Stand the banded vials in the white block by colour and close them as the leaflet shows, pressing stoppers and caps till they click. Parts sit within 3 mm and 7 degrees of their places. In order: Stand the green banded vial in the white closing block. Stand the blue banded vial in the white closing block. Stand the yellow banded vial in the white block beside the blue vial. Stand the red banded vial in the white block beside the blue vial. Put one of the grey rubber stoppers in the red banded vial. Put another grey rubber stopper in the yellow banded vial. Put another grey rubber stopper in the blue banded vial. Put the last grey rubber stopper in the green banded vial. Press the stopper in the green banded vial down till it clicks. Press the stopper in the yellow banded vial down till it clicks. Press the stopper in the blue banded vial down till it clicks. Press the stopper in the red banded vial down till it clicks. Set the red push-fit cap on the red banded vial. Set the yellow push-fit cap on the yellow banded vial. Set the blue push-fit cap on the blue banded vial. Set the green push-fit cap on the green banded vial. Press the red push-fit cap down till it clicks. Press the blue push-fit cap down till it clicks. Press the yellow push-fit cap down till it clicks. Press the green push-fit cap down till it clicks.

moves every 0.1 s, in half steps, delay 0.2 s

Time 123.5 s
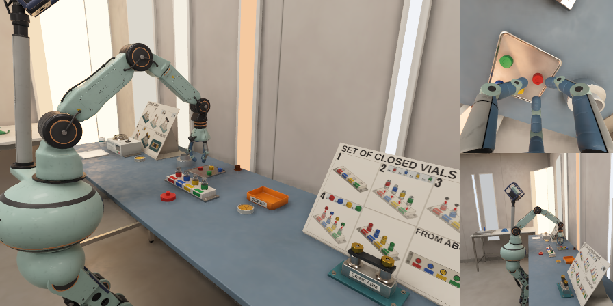C516 R468609593501600500437500578034t500475647i522513647m478512647e412498548

R499532502
R498532499
R500530500
R500522500
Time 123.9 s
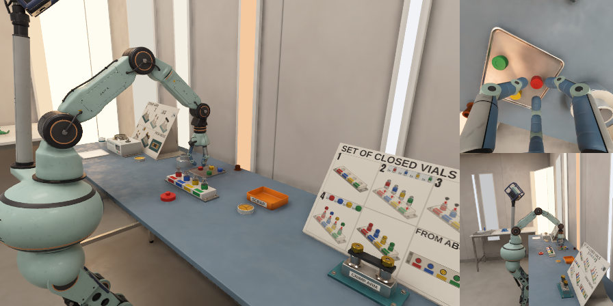C516 R467616594500600500437500578034t500475647i522513647m478512647e414501550

R500510500
hold
hold
Rt500505500i495497500m505498500
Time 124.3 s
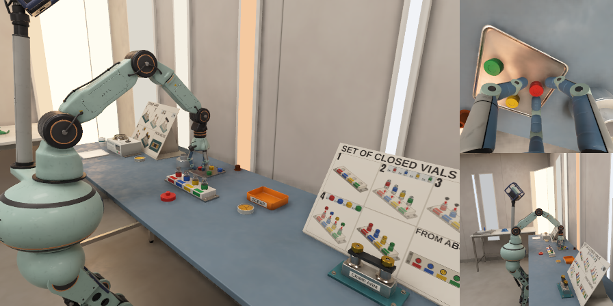C516 R467620594501600500437500578034t500475647i522513647m478512647e415503551

hold
Rt500505500m505497500
Rt500505500i495497500m505497500
Rt500505500i495497500m505497500
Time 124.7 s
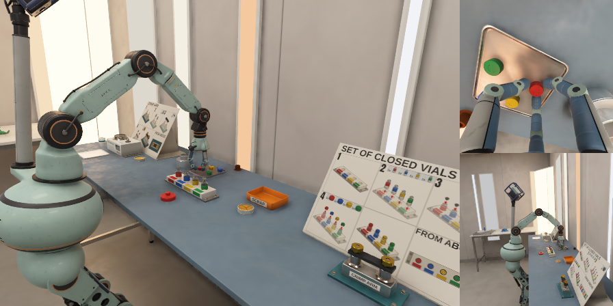C516 R467620594501600500437500578024t500480647i517510647m483510647e415503551

Rt500501499i498499499m502499499
Rt500505497i494496496m506496496
Rt500508495i489494493m511493493
R500500500t500510495i487493493m513492493
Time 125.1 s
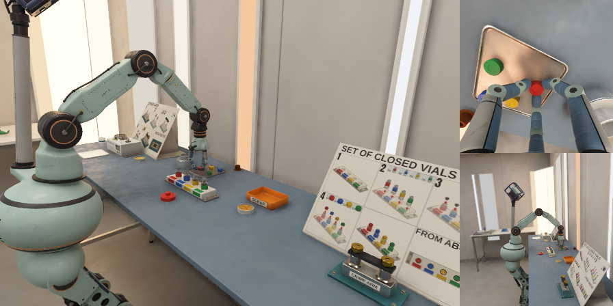C516 R467620594501600500437500578021t500481647i516509647m484509647e415503551

R500492500i488493494m512493494
R500480500m512494494
R500462500499506502500t500509496
R497444496499514502500
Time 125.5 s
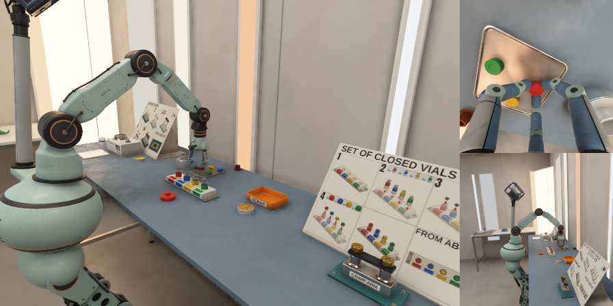C516 R467618594501600500437500578019t500482646i515509646m485509646e415502550

R492426485500516500500
R484418470500516500500
R474430449500516500500
R465448431500518500500
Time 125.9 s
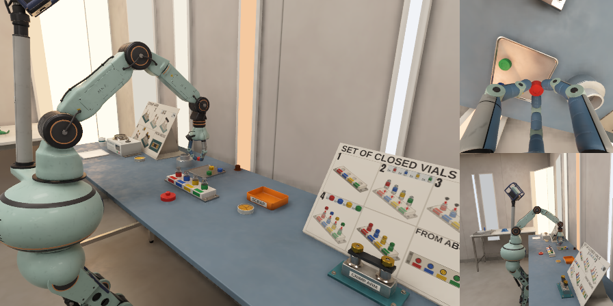C516 R465603590500600500446500584019t500482646i515509646m485509646e409493545

R460466420499518502500
R457480416499516502500
R454488412499516502500
R454492412499516502500
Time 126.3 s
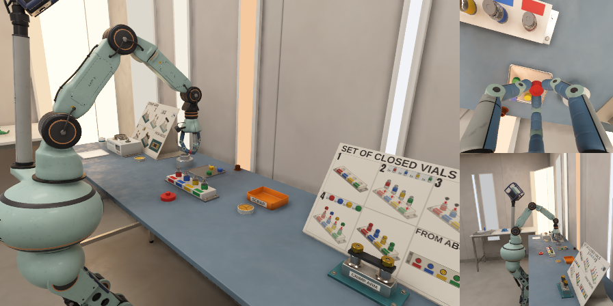C516 R457595573500600500458500591019t500482646i515509646m485509646e400480534

R458502419499516502500
R466516434498516499500
R480530459498518499500
R494536486499516502500i489492494
